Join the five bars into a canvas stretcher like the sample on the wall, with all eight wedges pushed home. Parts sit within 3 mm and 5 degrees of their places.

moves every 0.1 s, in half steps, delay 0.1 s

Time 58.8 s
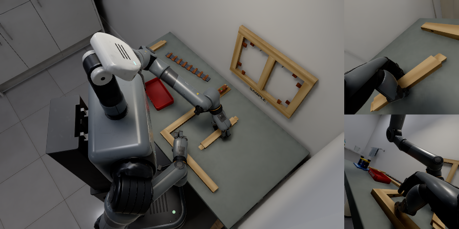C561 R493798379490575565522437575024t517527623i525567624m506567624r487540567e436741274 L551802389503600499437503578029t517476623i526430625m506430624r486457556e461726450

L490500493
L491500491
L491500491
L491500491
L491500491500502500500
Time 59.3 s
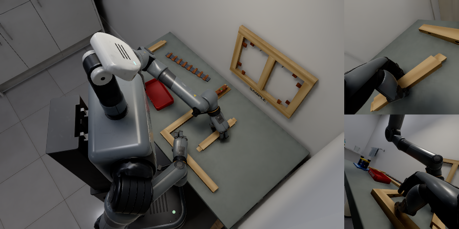C561 R493798379490575565522437575024t517527623i525567624m506567624r487540567e436741274 L548802387503600499437503578029t517476623i526430625m506430624r486457556e459726449

L491500491
L491500491
L490500490
L490500490
L491500491
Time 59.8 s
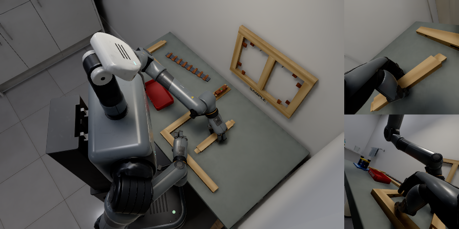C561 R493798379490575565522437575024t517527623i525567624m506567624r487540567e436741274 L545802384503600499438503578029t517476623i526430625m506430624r486457556e457727449

L491500491
L491500491
L491500491
L491500491
L490500493
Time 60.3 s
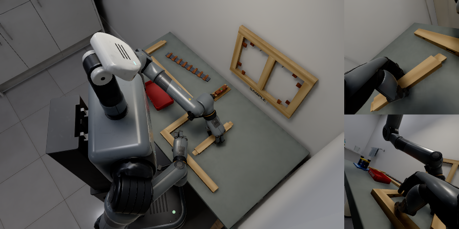C561 R493798379490575565522437575024t517527623i525567624m506567624r487540567e436741274 L543802381503600498438503578029t517476623i526430625m506430624r486457556e455728448

L490500493
L490500490
L490500490
L491500491
L491500491
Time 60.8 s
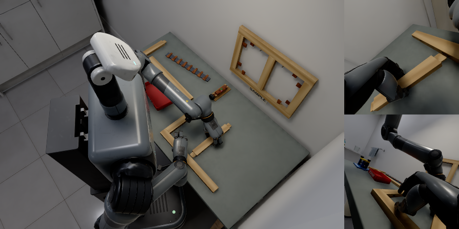C561 R493798379490575565522437575024t517527623i525567624m506567624r487540567e436741274 L540802379503600499438503578029t517476623i526430625m506430624r486457556e453729447

Rt498482501 L491500491
L490500493
L486500488
L485500485
L483500484t504474492i499514496m500512496
